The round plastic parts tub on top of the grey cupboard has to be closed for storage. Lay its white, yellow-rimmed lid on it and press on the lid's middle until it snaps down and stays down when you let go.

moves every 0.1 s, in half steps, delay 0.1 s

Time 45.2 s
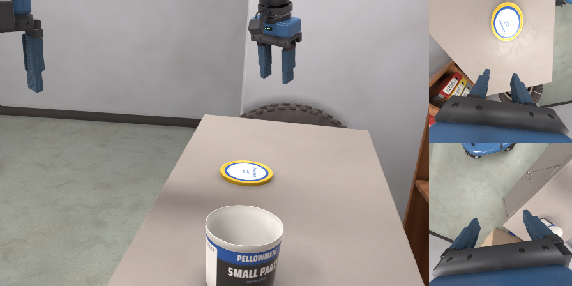C522 R433555413500600500574500567094e362519441 L538572521513598516425500566047e452512525

R500502500 L500504500
R500512500e500512500 L500512500e500512500
R498524501e500526500 L500522500e500526500
R498534501e500538500 L500534500e498538501
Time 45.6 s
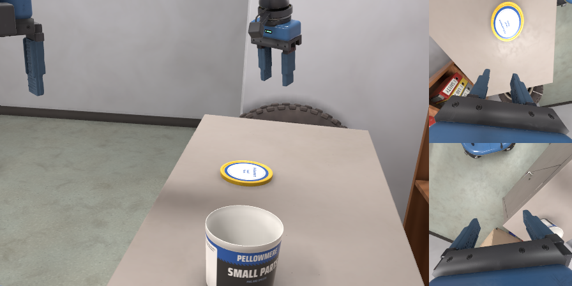C522 R433558413500600500574500567094e362522441 L538575521513598516425500566047e452515525

R500542500e500542500 L500542500e498542501
R500552500e498544501 L500552500e500544500
R500550500e498544501 L500550500e500542500
R500546500e498542501 L500546500e500542500
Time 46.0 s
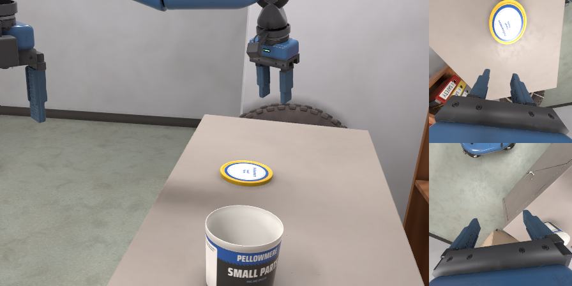C522 R433569413500600500574500567094e361531441 L539586521513598516425500566047e452524525

R500542500e500542500 L498542501e500542500
R498540501e500542500 L498540501e498542501
R498538501e500540500 L500538500e498542501
R500538500e500540500 L500538500e500542500
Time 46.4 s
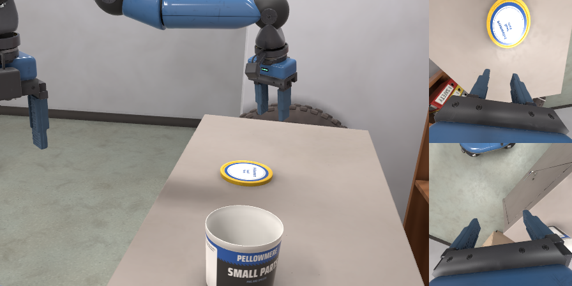C522 R433578413500600500574500567094e361541441 L538595521514598516425500566047e452533525

R500540500e500540500 L500540500e500542500
R500540500e500540500 L500540500e500542500
R500542500e500542500 L500540500e500542500
R500542500e500542500 L500542500e500544500
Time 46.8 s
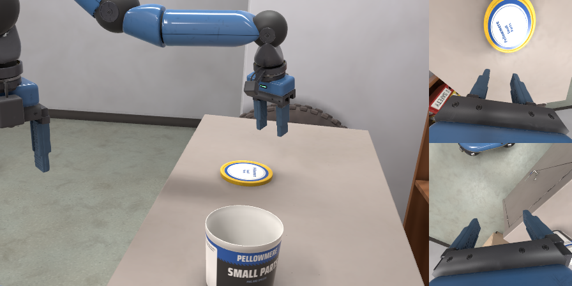C522 R433589413500600500574500567094e361550441 L539605521514598516425500566047e452542525

R500542500e500544500 L498544501e498544501
R500540500e500542500 L500540500e498544501
R498540501e500542500 L500538500e498544501
R498534501e500540500 L499534498e498544501
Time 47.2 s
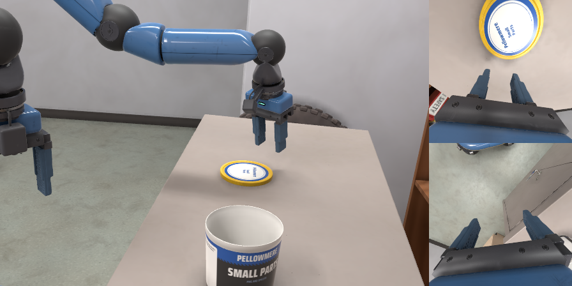C522 R433597413500600500574500567094e362559441 L539613521514598516425500566047e452552525

R500524500e502534499 L497526499e498538501
R500512500e502518499 L500512500e500522500
hold
hold
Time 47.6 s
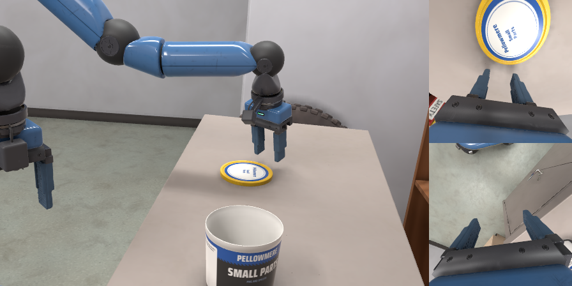C522 R433600413500600500574500567094e362564441 L539617521514598516425500566047e452557525

hold
hold
hold
L498504501
L498508501
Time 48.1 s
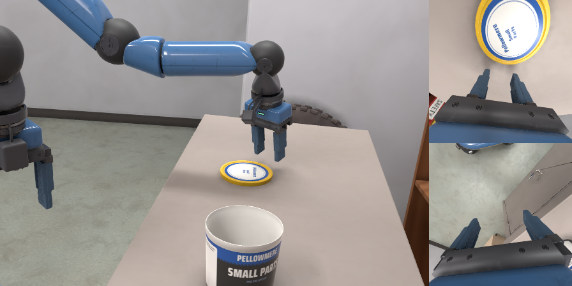C522 R433600413500600500574500567094e362564441 L538617521514598516425500566047e452557525

L496510502
L496510502
L498510501
L500510500
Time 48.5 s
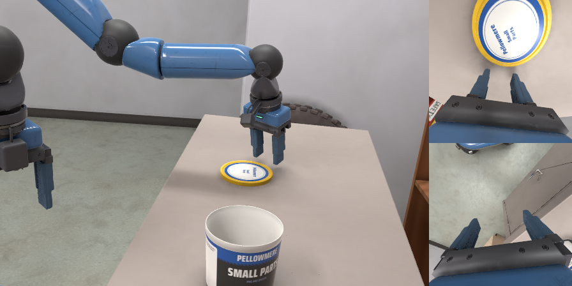C522 R433600413500600500574500567094e362564441 L538620521514598516425500566047e451558525

L499510498
L497512499
L498510501
L500508500
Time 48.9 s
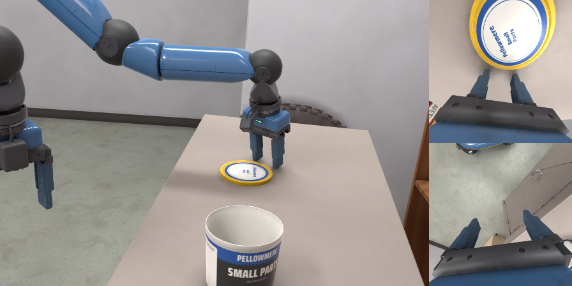C522 R433600413500600500574500567094e362564441 L538622521514598516425500566046e451557525

L500508500
L500512500
L500516500500498500500
L500502500500500500500
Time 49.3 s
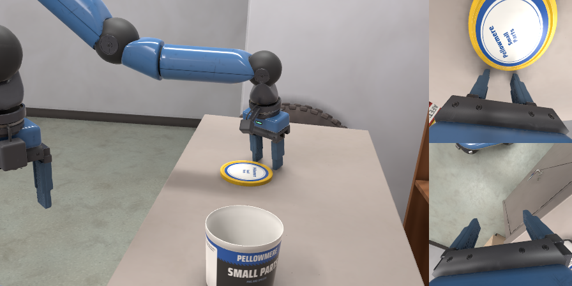C522 R433600413500600500574500567094e362564441 L538622521514598516424500566047e452557525

hold
hold
hold
hold
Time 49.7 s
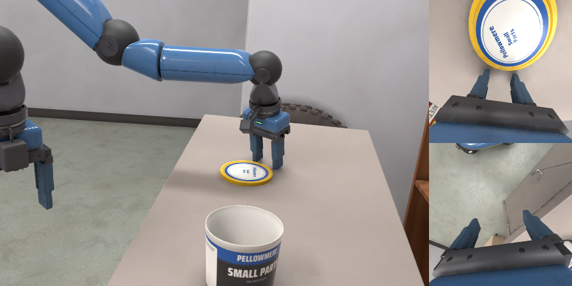C522 R433600413500600500574500567094e362564441 L538622521514598516425500566046e451557525

hold
L491498491500498500500
L480496479
L470496464
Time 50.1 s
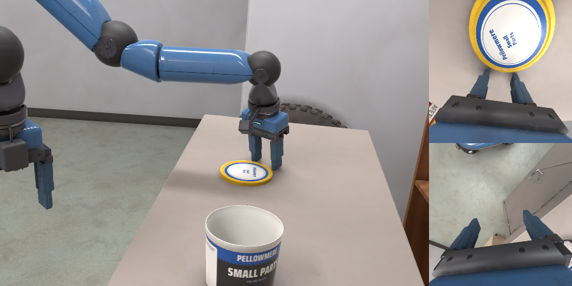C522 R433600413500600500574500567094e362564441 L536622519514598516424500565047e449560524

L458498452
L446500436
L437500429
L434500424
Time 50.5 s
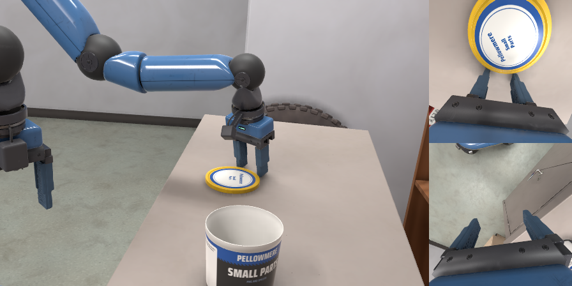C522 R433600413500600500574500567094e362564441 L523622504514598516424500565047e440567520

L434500424
L434500424
L435502426
L435500426
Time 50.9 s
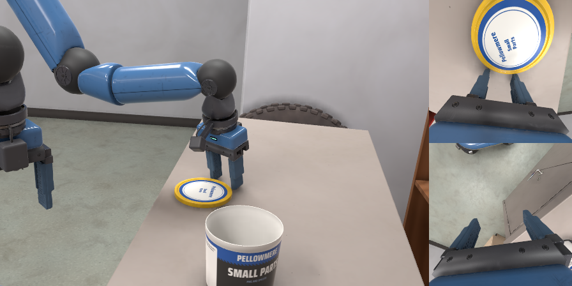C522 R433600413500600500574500567094e362564441 L508622487514598516424500565047e430573514

L436500427
L441500432
L450500440
L464500458
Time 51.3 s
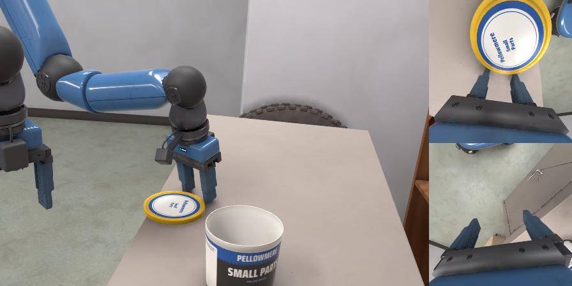C522 R433600413500600500574500567094e362564441 L496622473514598516424500565047e424575509

L477500474
L489500488
hold
hold
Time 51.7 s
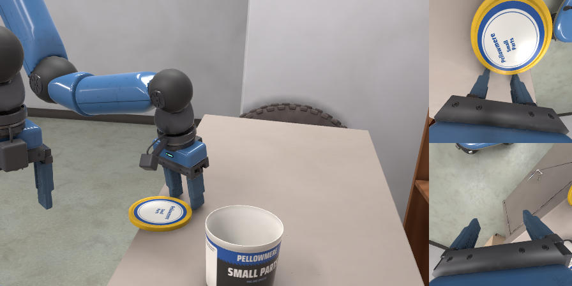C522 R433600413500600500574500567094e362564441 L494622471514598516424500565047e422575508

L498488501492500493500
L494476501483498484500
L484472504476498476500
L475468504469500471500
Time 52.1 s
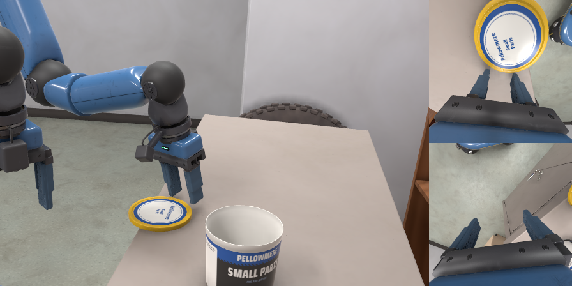C522 R433600413500600500574500567094e362564441 L492617471527596502425519563047e416580513

L463470504465504469500
L454476504464504467500
L449484502464506467500
L446492501462508468500
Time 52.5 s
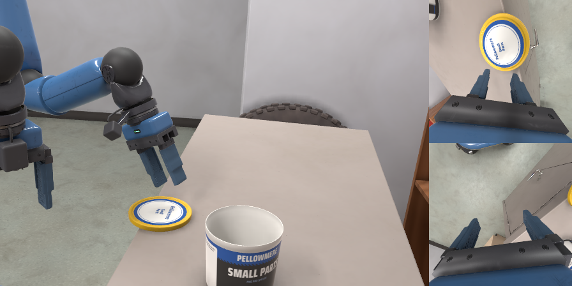C522 R433600413500600500574500567094e362564441 L482612471548584476436553556047e395588528

L448500500462510468500
L453504500464510467500
L458510498465508464500
L464516496464504462500
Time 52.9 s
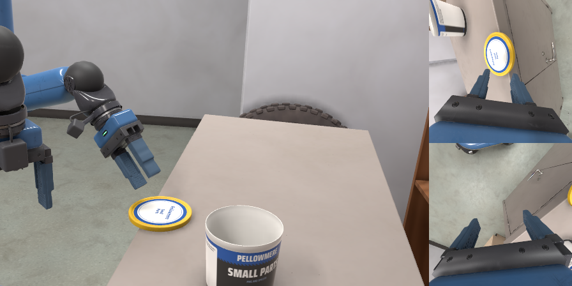C522 R433600413500600500574500567094e362564441 L472613471565560453457580541047e373588545

L470522495464502462500
L478524496467502463500
L486526496467502463500
L493526495465502464500
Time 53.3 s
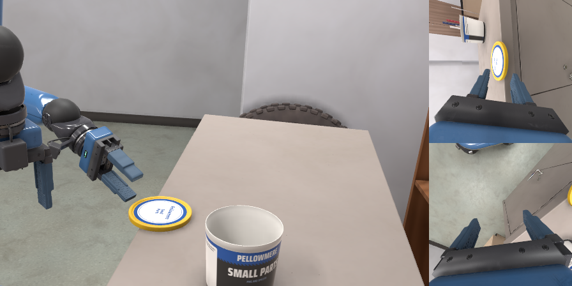C522 R433600413500600500574500567094e362564441 L468619470576526440481596519047e362585553

L497520495470500469500
L501514497475500475500
L503508496482500483500
L501504497487500489500
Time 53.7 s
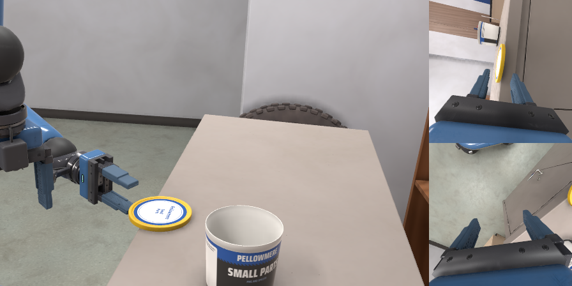C522 R433600413500600500574500567094e362564441 L468622469578503438498600502047e365586551

L502502499494500492500
L500500500
hold
hold
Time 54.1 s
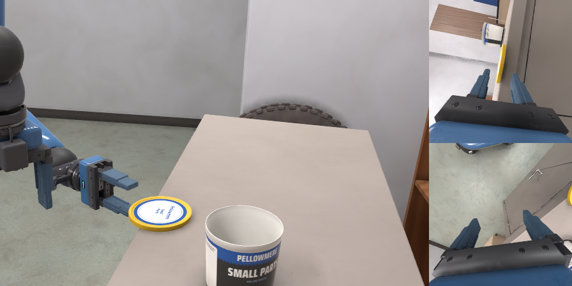C522 R433600413500600500574500567094e362564441 L468622469578500438500600500047e366586550

L504500495
L510500493
L515498490
L516498487
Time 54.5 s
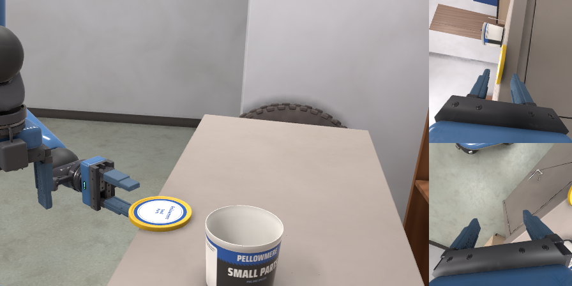C522 R433600413500600500574500567094e362564441 L470622468578500438500600500047e368587549

L516500487
L514500488
L511498492
L508500494
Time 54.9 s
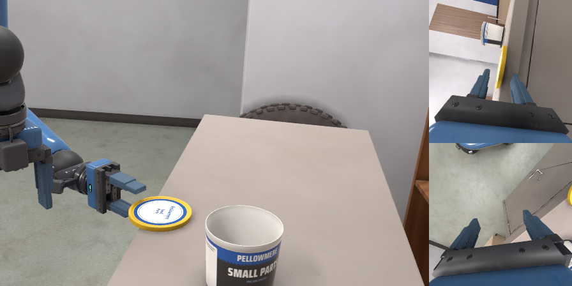C522 R433600413500600500574500567094e362564441 L473622465578500438500600500047e371588547

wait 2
L500498500500500500460
L500498500500500500460
L500500500500500500460
hold
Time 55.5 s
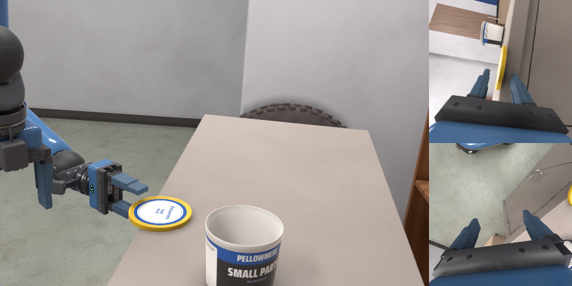C522 R433600413500600500574500567094e362564441 L474622465578500438500600500041e371588546

hold
L500498500500500500467
hold
hold
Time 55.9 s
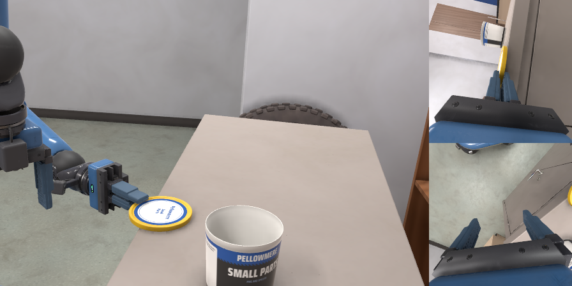C522 R433600413500600500574500567094e362564441 L474622465578500438500600500009e371588546

hold
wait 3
L500488500
L500474500
L503452494
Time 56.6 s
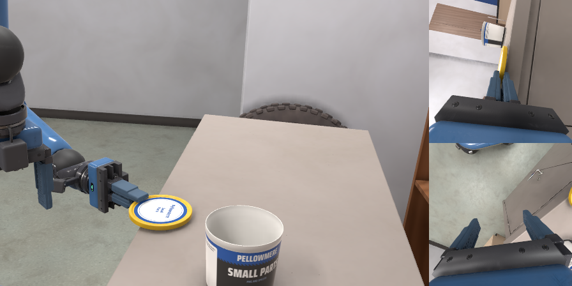C522 R433600413500600500574500567094e362564441 L474618465578500438500600500009e370588547

L507436487500502500500
L515424476501502502500
L523420467502502504500
L531422456503504505500
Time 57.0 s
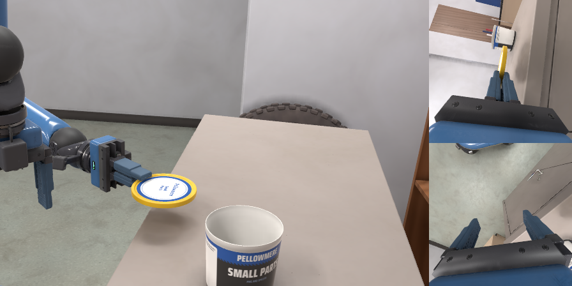C522 R433600413500600500574500567094e362564441 L478601459577502437498600501009e371588547

L535432447506504506500
L539440441506504508500
L543448436507504510500
L545458431507506510500
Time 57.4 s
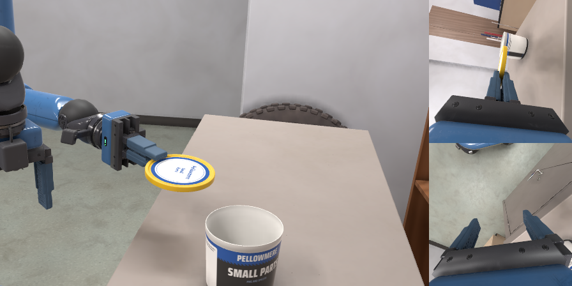C522 R433600413500600500574500567094e362564441 L486590447575509435493600506009e382589538

L547466427509506509500
L547474427509504509500
L546484430506504508500
L540494440
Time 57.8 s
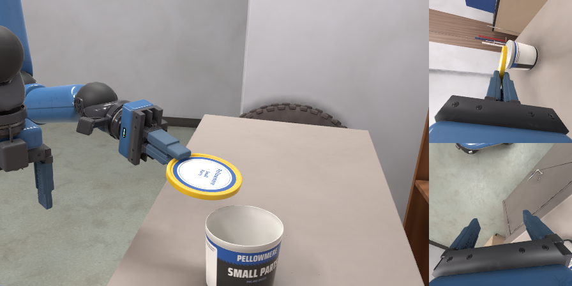C522 R433600413500600500574500567094e362564441 L496584431572518433487598512009e396587524

L533500451501502502500
L522502465501502502500
L514504479
L504502491
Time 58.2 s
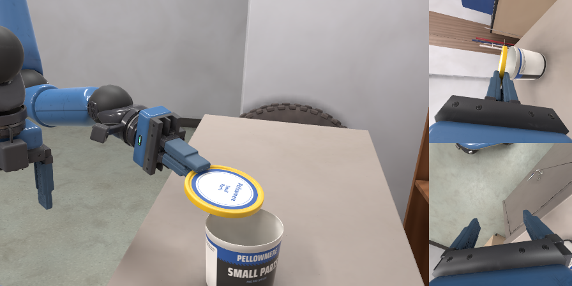C522 R433600413500600500574500567094e362564441 L502585423571519432485598513009e403585518

L501500497
hold
hold
L508500494
L515500485502500499500
